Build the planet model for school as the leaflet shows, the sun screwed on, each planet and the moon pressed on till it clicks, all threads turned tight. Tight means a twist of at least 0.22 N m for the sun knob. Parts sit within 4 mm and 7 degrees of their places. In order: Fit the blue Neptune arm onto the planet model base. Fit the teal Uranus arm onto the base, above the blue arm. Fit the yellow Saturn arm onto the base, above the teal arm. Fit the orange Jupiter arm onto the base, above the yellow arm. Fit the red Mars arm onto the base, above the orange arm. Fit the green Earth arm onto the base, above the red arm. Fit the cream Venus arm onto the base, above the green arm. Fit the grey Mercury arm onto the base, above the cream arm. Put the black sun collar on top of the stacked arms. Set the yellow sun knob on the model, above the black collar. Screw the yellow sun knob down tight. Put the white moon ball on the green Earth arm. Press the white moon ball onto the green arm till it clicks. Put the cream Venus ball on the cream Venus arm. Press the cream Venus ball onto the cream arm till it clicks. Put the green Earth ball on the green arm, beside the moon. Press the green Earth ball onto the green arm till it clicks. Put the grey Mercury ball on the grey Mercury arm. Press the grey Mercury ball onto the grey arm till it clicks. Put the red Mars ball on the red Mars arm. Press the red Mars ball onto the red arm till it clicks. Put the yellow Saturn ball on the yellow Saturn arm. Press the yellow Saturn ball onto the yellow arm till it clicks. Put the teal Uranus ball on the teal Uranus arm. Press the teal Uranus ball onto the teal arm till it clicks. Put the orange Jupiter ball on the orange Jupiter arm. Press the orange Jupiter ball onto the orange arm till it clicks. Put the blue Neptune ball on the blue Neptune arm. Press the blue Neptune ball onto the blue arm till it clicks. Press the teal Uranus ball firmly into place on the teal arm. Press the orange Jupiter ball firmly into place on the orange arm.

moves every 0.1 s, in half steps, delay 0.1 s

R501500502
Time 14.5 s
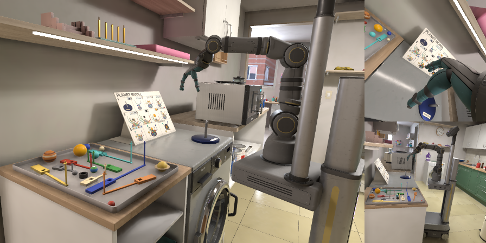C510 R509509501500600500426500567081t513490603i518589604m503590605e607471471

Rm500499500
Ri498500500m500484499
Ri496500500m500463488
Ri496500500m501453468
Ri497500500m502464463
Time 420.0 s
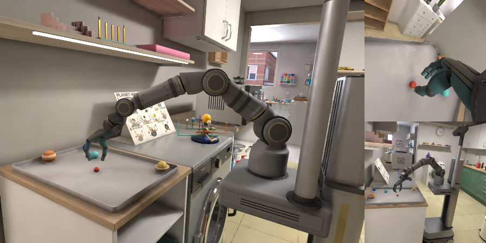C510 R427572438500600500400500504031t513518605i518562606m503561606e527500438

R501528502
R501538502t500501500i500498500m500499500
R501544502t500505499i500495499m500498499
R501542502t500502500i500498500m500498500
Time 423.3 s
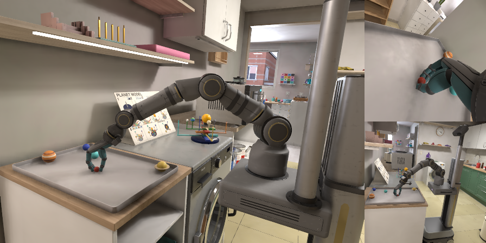C510 R427582438500600500400500504013t513525605i518552605m503549605e525503438

R506442509
R516418521500506500500
R526398537500510500500
R539384556500514500500
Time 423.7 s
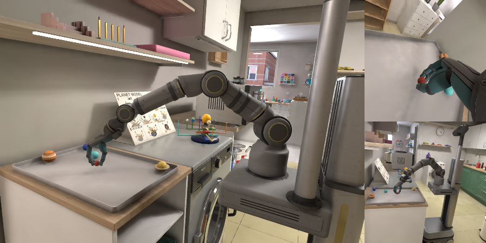C510 R428573439500600500400500506013t513525604i518552605m503549605e529498438

R552378573500518500500
R562380587500522500500
R569390598499524498500
R576410608499528498500
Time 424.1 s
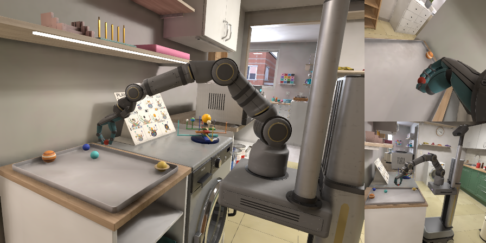C510 R435554451499600500401499516013t513525604i518552605m503549605e539487441

R581436619499530498500
R587460626499532498500
R593480633499534498500
R596490636499534498500
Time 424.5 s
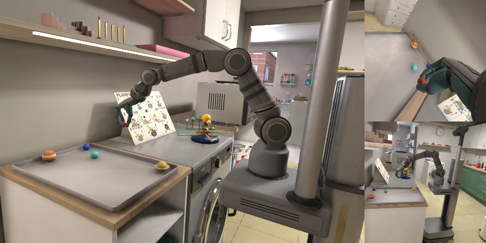C510 R448544469499600500405499531013t513525604i518552605m503549605e549480444

R598496640500536500500
R597498640500536500500
R597500640502536499500
R597500640501536498500
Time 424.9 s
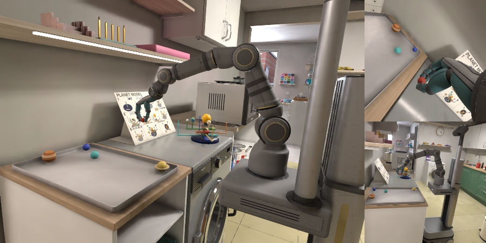C510 R463543491499600500413499549013t513525604i518552605m503549605e556477447

R597500640499536498500
R597500640500536500500
R597500640500534500500
R598500640500534500500
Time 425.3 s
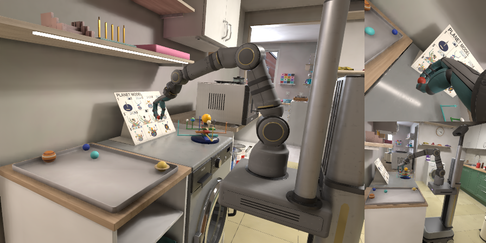C510 R478543513499600500424500565013t513525604i518552605m503549605e559476451

R598500640500536500500
R598500640500536500500
R596500638500536500500
R596500638502536499500
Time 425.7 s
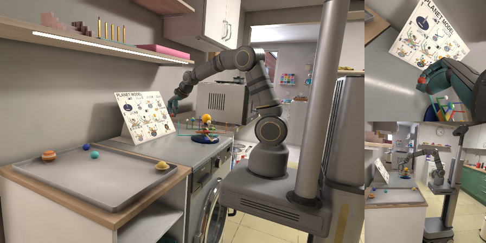C510 R494543535499600499438500579013t513525604i518552605m503549605e559478457

R596498638502536499500
R597498640502536499500
R598498640500536500500
R597500640500536500500
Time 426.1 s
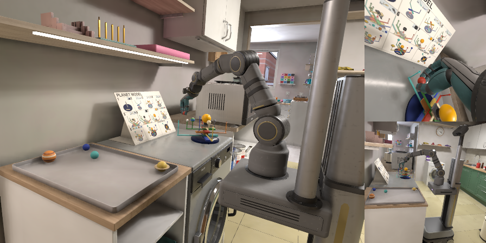C510 R509543557499600500455500589013t513525604i518552605m503549605e556483467

R596500638500534500500
R596504636502534499500
R592510631502534499500
R582520617502530499500
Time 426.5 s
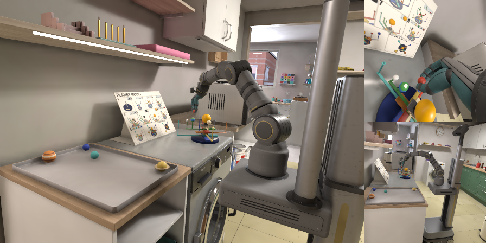C510 R524543579500600499473501596013t513525604i518552605m503549605e556494481

R566532596502524499500
R547536568502518499500
R529534540
R513526519
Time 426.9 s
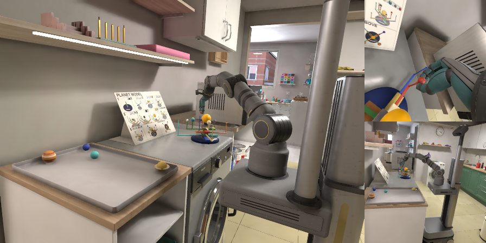C510 R535548593500600499486501599013t513525604i518552605m503549605e558506492

hold
R501508504
hold
hold
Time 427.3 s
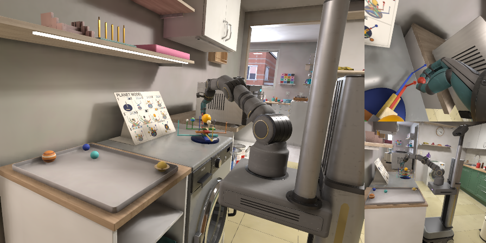C510 R536551595500600500487500599013t513525604i518552605m503549605e558507493

hold
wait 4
R497498497
hold
hold
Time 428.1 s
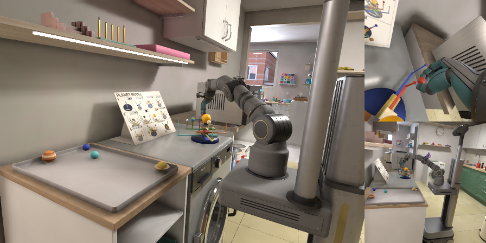C510 R536551595500600500487500599013t513525604i518552605m503549605e558507493

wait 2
R498500501
R496502501
R496506501499500502500
R496510501
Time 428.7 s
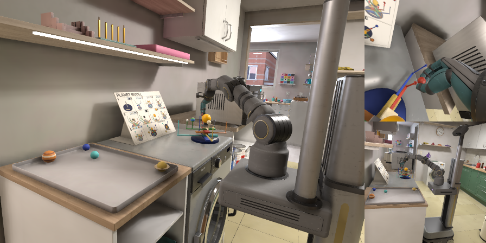C510 R535551595500600500487500599013t513525604i518552605m503549605e558507493

R498510501
R498512501
R500512500
R500514500
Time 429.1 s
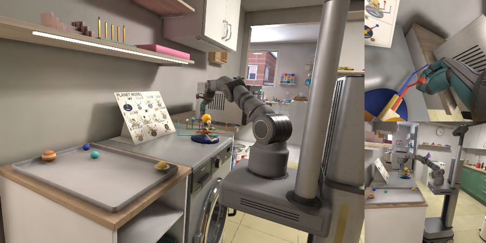C510 R535553595499600500487500599013t513525604i518552605m503549605e558508493

R500512500
R498510501
R498508501
hold
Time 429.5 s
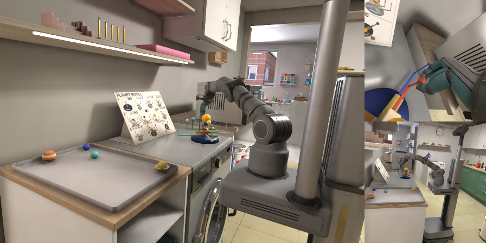C510 R535555595499600500487500599013t513525604i518552605m503549605e558508493

hold
hold
Rt500506498i500496499
Rt500502500i500499500m500499500
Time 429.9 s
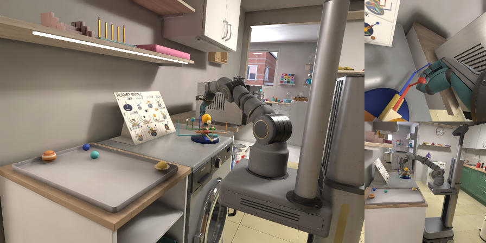C510 R535555595499600500487500599013t512525604i518552605m503549605e558508493

Rt500499500i500501500m500501500
Rt500498500i500501500m500502500
Rt501498500i500502500m500502500
Rt501498500i500503500m500503500
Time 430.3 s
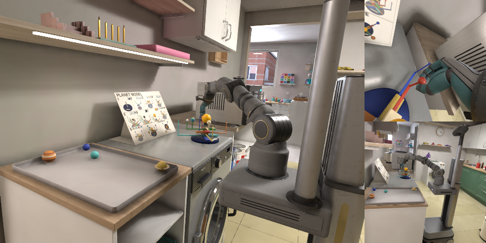C510 R535555595499600500487500599017t512523604i518553606m503551606e558508493

Rt500496500i500505500m500506500
Rt500498500m500507500
hold
hold
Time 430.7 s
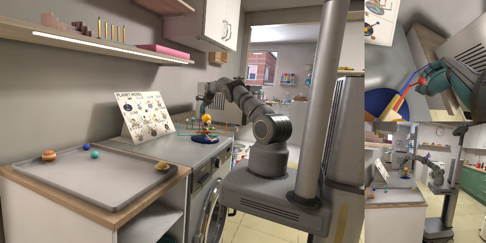C510 R535555595499600500487500599025t512520604i518558606m503558606e558508493

R500498500
R499492498
R499484498t500504500i500496500m500496500
R498478499t500506500i500494500m500494500
R498476501i500494500m500494500
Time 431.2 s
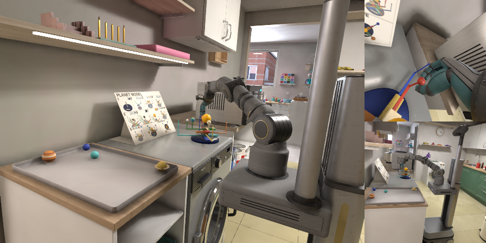C510 R535554595499600500487500599020t513523604i518555606m503556606e558507493

Rt500505500i500494500m500494500
Rt500504500i500494500m500494500
Rt500504500
Rt500501500i500498499m500498499
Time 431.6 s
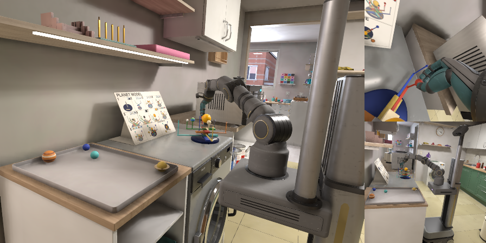C510 R535552595499600500487500599008t513528604i518548606m503549606e558508493

R500502500t501506498i500495498m500497498
R500506500t500502500i500500499m500499500
R500512500i500501500
R499516498t500501500i499500500m501500500
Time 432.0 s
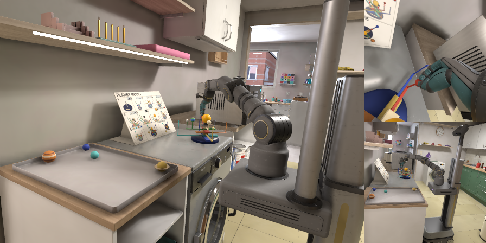C510 R535552595499600500487500599003t513531604i518547604m503547605e558508493

R498520499t500505498i500497499m501498499
R498524499i500496499
R498526499
R498526499t500503499
